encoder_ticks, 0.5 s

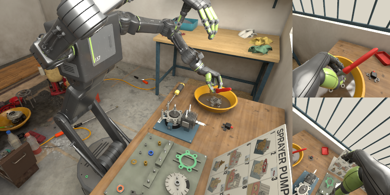R joints 121 13 -80 81 -97 97 -113, 496 7 1285, 0 0 -100, 100 0 0, 96, tips 15 -12 123, 21 106 124, 4 106 125, -13 107 122, -28 104 102. L joints 63 61 -84 106 21 -46 126, 576 261 920, 42 -50 -76, -77 -63 -1, 6, tips 14 -41 123, 22 -62 125, 2 -61 124, -11 -43 56, -22 -42 51. Torso joints 449. Base. Camera 662 -599 1476, -40 69 -60, 87 49 -2
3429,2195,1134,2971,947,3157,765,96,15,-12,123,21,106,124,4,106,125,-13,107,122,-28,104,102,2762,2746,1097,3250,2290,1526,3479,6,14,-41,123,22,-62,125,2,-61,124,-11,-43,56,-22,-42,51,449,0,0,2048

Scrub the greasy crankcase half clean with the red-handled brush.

3428,2196,1134,2971,947,3156,766,96,15,-12,123,21,106,124,4,106,125,-13,107,122,-28,104,102,2468,2708,1259,3238,1842,1600,3882,0,15,-75,104,20,-41,116,5,-43,115,-11,-43,56,-21,-42,51,450,0,0,2048
